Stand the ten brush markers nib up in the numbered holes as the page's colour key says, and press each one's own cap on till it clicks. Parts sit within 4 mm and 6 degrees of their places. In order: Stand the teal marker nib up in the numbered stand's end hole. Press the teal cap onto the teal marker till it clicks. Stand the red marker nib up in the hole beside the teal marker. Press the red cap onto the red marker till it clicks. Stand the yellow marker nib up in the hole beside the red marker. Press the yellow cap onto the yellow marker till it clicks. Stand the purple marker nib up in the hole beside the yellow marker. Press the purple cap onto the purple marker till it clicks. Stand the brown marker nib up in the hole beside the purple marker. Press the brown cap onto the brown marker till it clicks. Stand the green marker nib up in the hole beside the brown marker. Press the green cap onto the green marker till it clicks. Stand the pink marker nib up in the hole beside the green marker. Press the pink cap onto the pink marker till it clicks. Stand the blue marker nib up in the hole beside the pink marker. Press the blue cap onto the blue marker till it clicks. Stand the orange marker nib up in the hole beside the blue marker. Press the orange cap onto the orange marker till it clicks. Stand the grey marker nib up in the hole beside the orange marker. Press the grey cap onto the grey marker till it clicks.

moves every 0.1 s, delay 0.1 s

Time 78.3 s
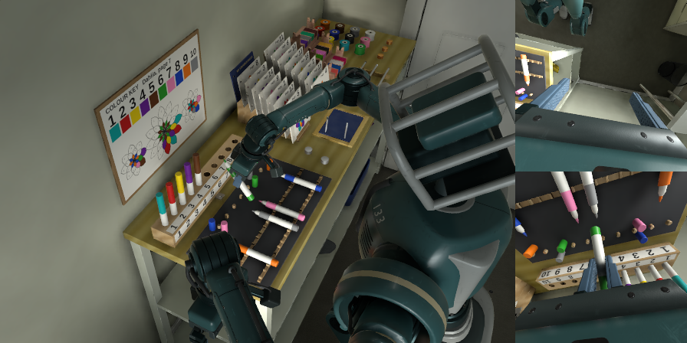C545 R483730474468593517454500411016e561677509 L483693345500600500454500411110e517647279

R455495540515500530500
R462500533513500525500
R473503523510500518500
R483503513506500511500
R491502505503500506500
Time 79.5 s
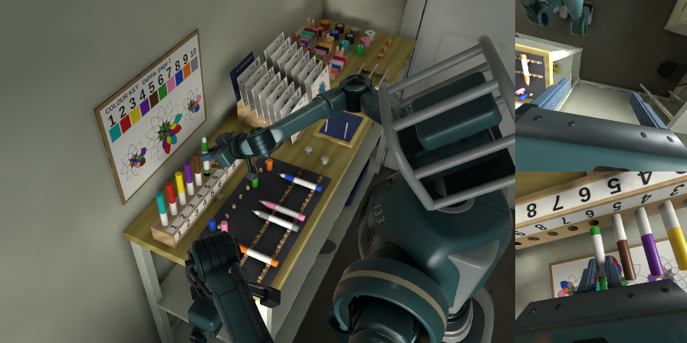C545 R460727494427557538454500411016e564684511 L483693345500600500454500411110e517647279

R500510500
R500513500
R500521500
R500527500
R500523500
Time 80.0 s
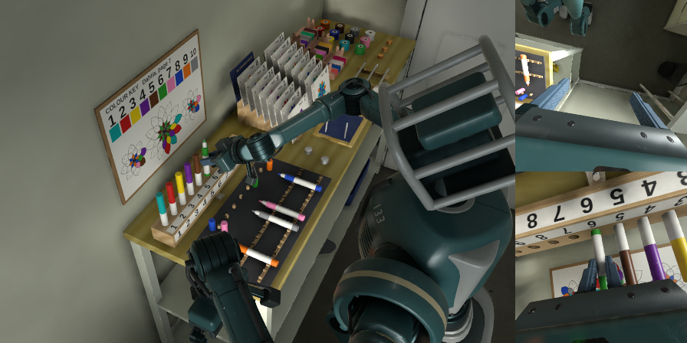C545 R460733494427557538454500411016e564687510 L483693345500600500454500411110e517647279

R500514500500500500512
R500506500
R500502500
hold
R501500499
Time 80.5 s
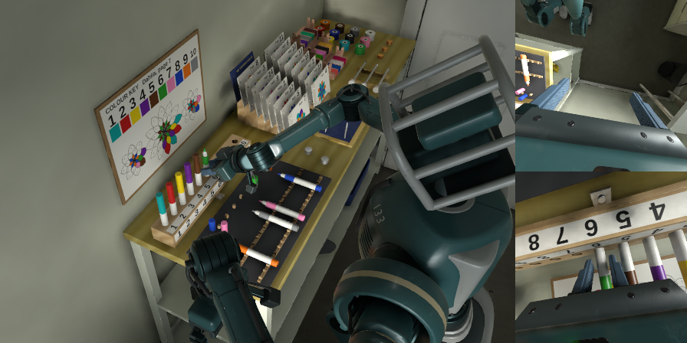C545 R460740494427557538454500411028e563690509 L483693345500600500454500411110e517647279

R505500498
R511500497500500499500
R524502497498500496500
R535503497496500492500
R547505499492500485500
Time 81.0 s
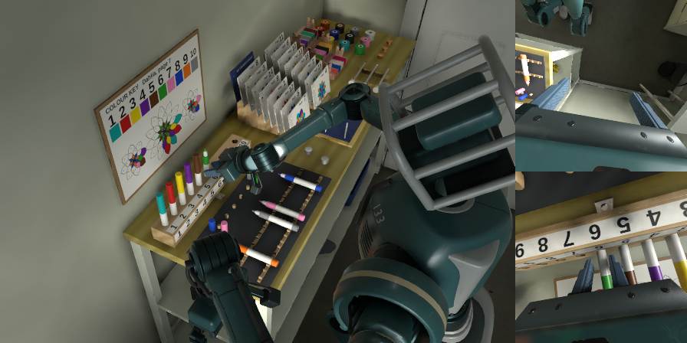C545 R465740493429559537454500411028e566690511 L483693345500600500454500411110e517647279

R553506500489500479500
R553505502489500479500
R546505502490500482500
R533504502493500488500
R520502501497500493500
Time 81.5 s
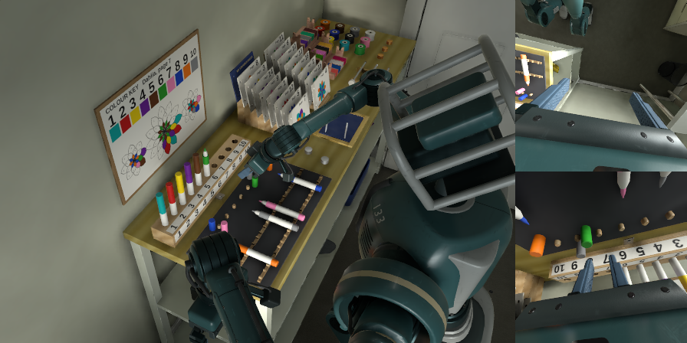C545 R490743493451583525454500411028e580683518 L483693345500600500454500411110e517647279

R510501500
hold
hold
hold
hold
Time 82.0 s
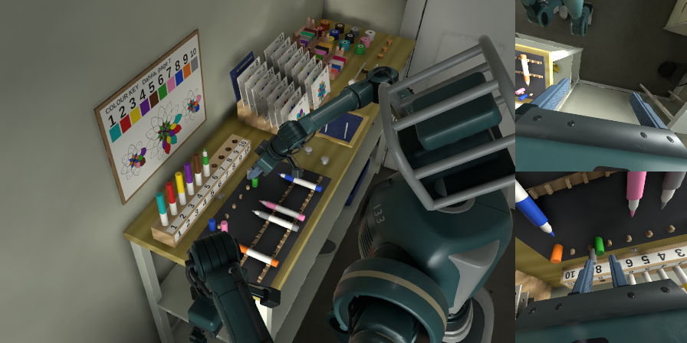C545 R496743493456587523454500411028e583683519 L483693345500600500454500411110e517647279

R500505501e499497500
R499512501e499501500
R499517501
R500519499500500500495
R500513500
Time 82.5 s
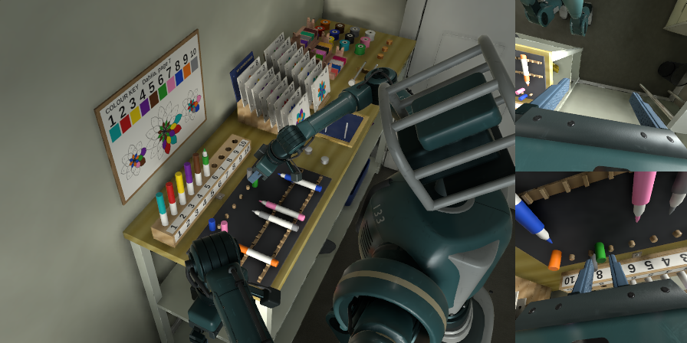C545 R496749493456587523453500411028e582683519 L483693345500600500454500411110e517647279

R500508500500500500473
R500503500
hold
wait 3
R500501500
R500496500
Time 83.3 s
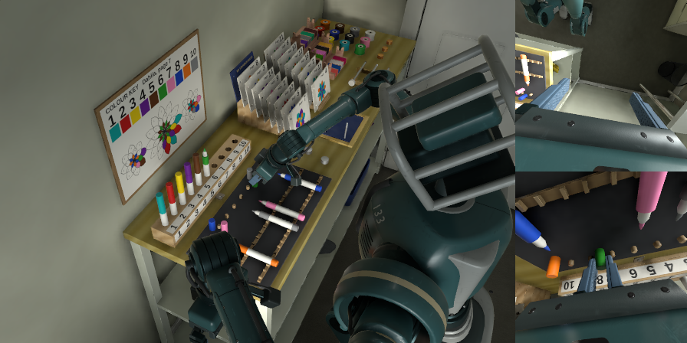C545 R496751493455586524454500411017e582685518 L483693345500600500454500411110e517647279

R498489500
R489475500
R480464500
R469454501
R459449501
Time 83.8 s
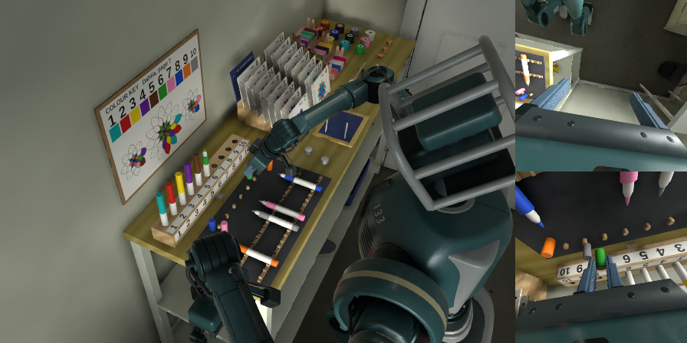C545 R490740493456587523454500411017e580682518 L483693345500600500454500411110e517647279

R453447500
R452450500
R456460501
R461471501
R472485501
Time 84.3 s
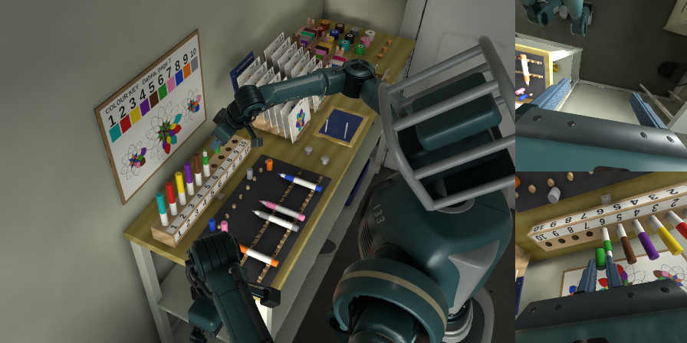C545 R467716494456587523453500411017e562671510 L483693345500600500454500411110e517647279

R483493500
R492499500
hold
hold
R501500501
hold
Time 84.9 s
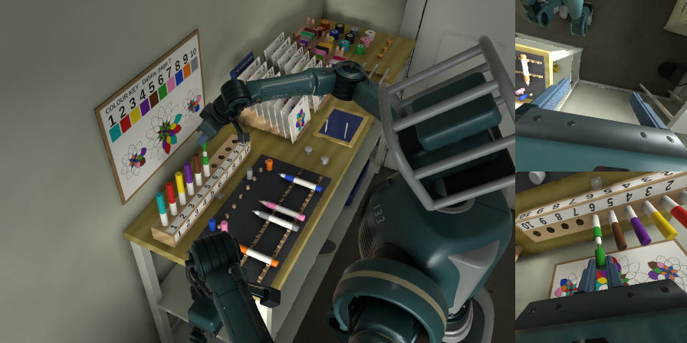C545 R460713494456587523453500411017e555670505 L483693345500600500454500411110e517647279

R500500500
hold
hold
R500504500
R499509499
R499514499
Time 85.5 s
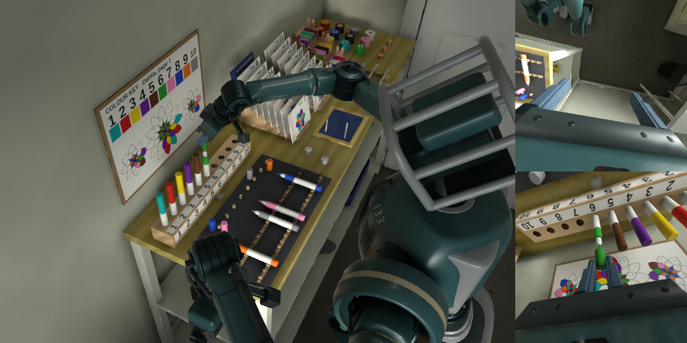C545 R460714494456587523453500411017e556670505 L483693345500600500454500411110e517647279

R500515500
R500514500
R500513500
R500511500
R500510500
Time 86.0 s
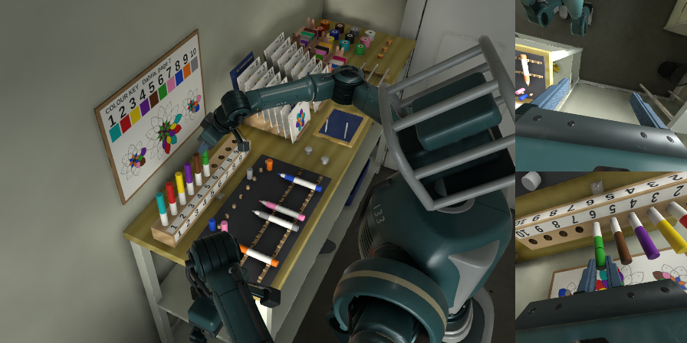C545 R460721494455586524453500412017e555673505 L483693345500600500454500411110e517647279

R500512500
R500515500
R501516501
R501515501
hold
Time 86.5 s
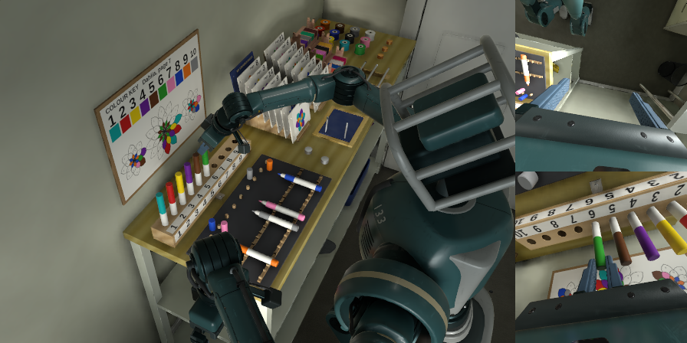C545 R460721494454585524453500411017e556674505 L484693345499600500454500411110e517647279

hold
R501509500
R501503500498500498511
R500502501
hold
hold
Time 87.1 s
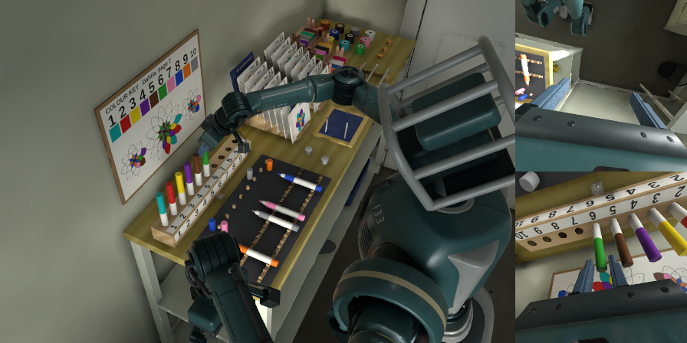C545 R460722494455586523453499412028e556674505 L483694345500600500454500411110e517647279

R501500499500500499500
R506502497499500497500
R513505493497499493500
R525510488493500488500
R536516482490500482500
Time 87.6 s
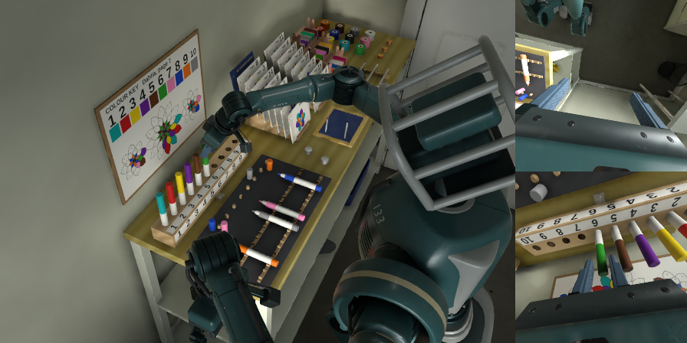C545 R463723492461590520454500411028e556674505 L483693345500600500454500411110e517647279

R546521477488500477500
R552523474487500473500
R555523473486500472500
R557523472485500471500
R556523473485500471500e503515501
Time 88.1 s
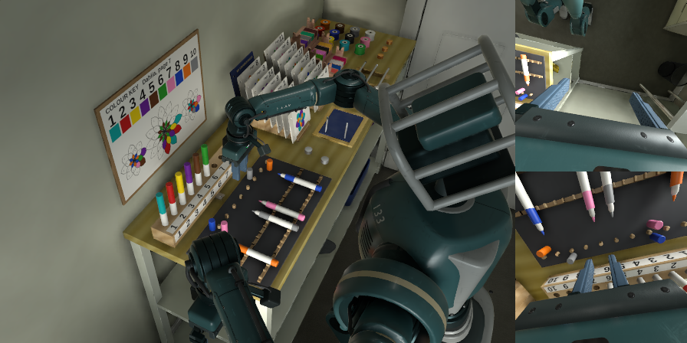C545 R489734479503600498454500411028e557677507 L483693345500600500454500411110e517647279

R555523473485500472500e501516500
R551521475486500474500
R544518478488500477500
R531512485492500484500
R519508491495500490500
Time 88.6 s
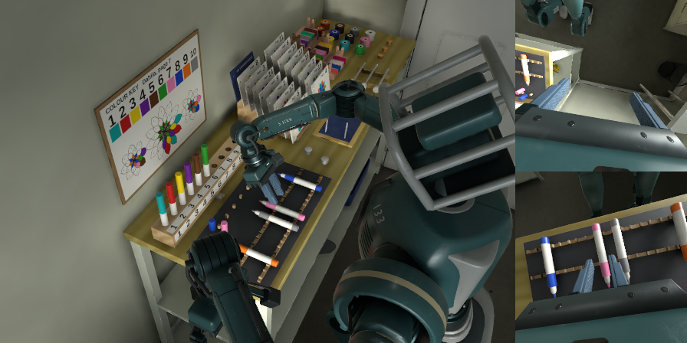C545 R514744467546586476453500411028e559686507 L483693345500600500454500411110e517647279

R509504496
hold
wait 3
R499506499500499500500
R499513498
R499518498
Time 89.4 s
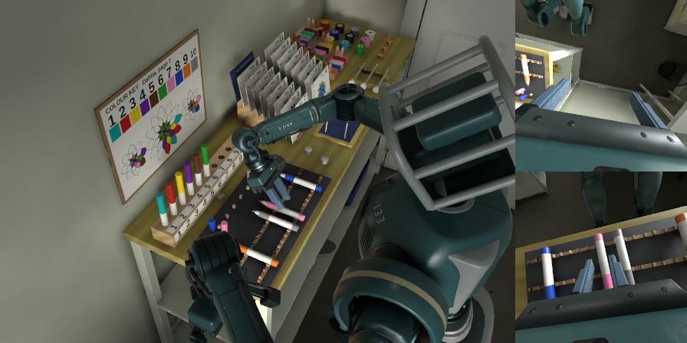C545 R517746465550582473454500411028e559689507 L483693345500600500454500411110e517647279

R500519500500500500495
R500514500
R500508500500500500474
R500503500
R500502500
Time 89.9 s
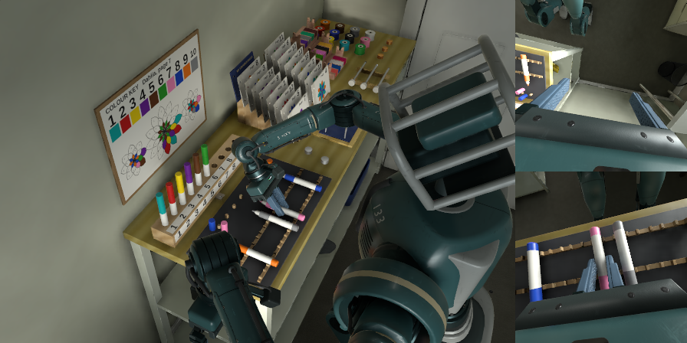C545 R517754465551582473454500411017e558692505 L483693345500600500454500411110e517647279

hold
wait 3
R500499501502500503500
R500494502504500507500
R497485506508500515500
R493476511511500521500
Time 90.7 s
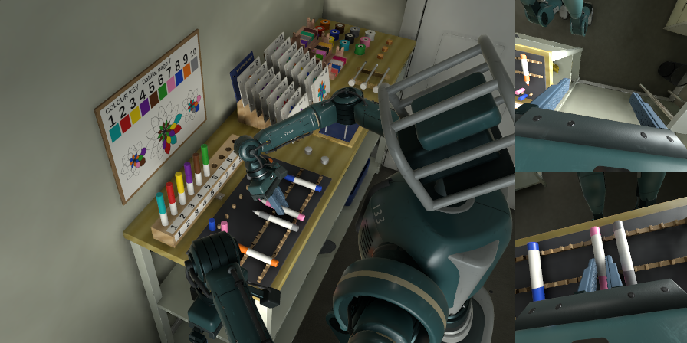C545 R517752465545586477454500411016e559691506 L483694345500600500454500411110e517647279

R482470517514500527500
R471468523515500530500
R460467530516500532500e516475510
R452467534516500532500
R448470536516500532500
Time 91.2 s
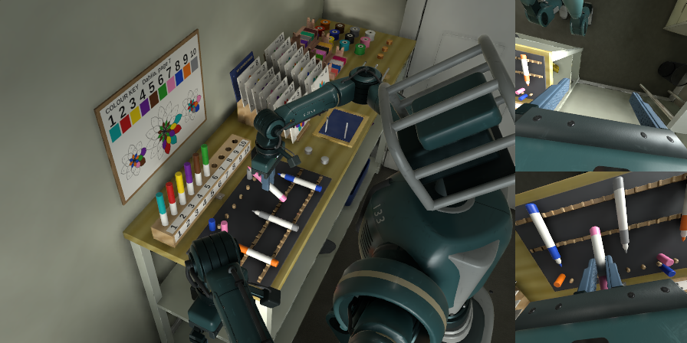C545 R503737477496600502454500411016e569679514 L483693345500600500454500411110e517647279

R447474537516501532500
R447483537517501532500
R447490537517501533500
R453498533515500529500
R460501528513500525500
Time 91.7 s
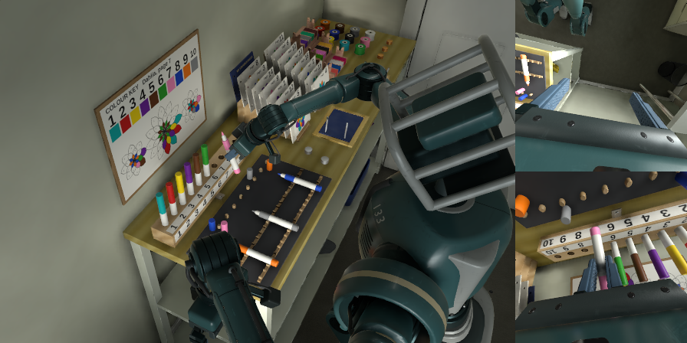C545 R476727496444577529453500411016e572678515 L483693345500600500454500411110e517647279

R471502519510500518500
R482503512506500512500
R493503506
R498502502501500502500
hold
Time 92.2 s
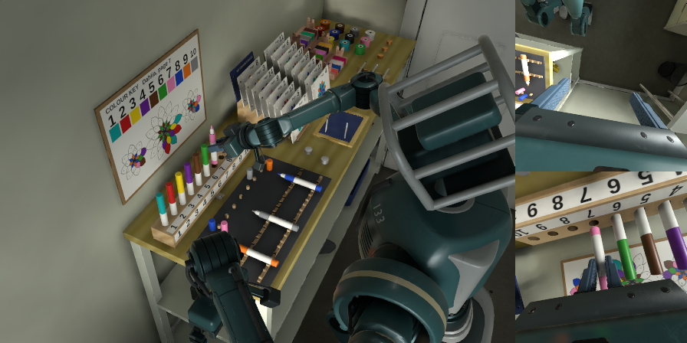C545 R465727503427558537454500411016e572684515 L483693345500600500454500411110e517647279

hold
hold
R500504500
R499507500
R499511500
R499513500
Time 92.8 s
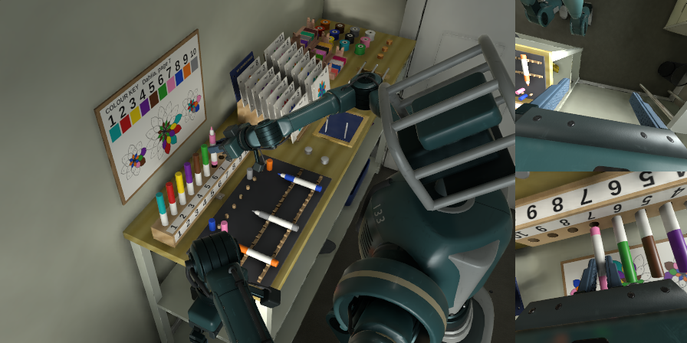C545 R465729503427557538454500411016e572685515 L483693345500600500454500411110e517647279

R500520500
R500525500
R500523500
R500515500500500500512
R500507500
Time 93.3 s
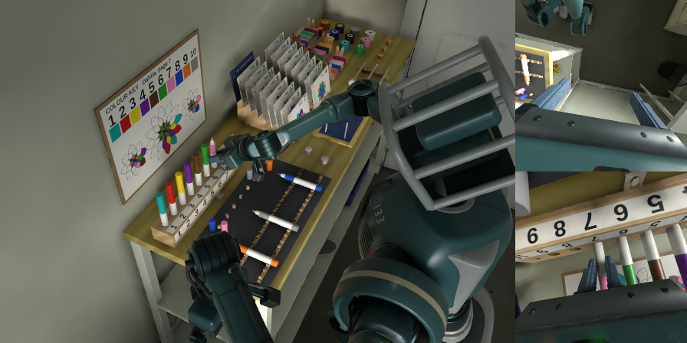C545 R465739503427557538454500411016e571690513 L483693345500600500454500411110e517647279

hold
hold
R501499500
R505499498
R510500494
